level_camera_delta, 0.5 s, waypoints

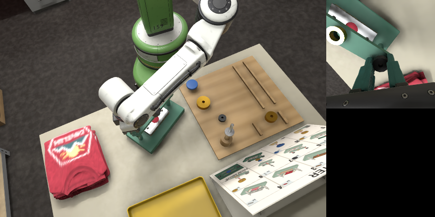R -170 728 298, 0 100 0, 14 0 -99, 27. Base. Camera 1660, -9 89 45, 99 10 0

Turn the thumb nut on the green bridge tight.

R500499501500627500490 B500500500
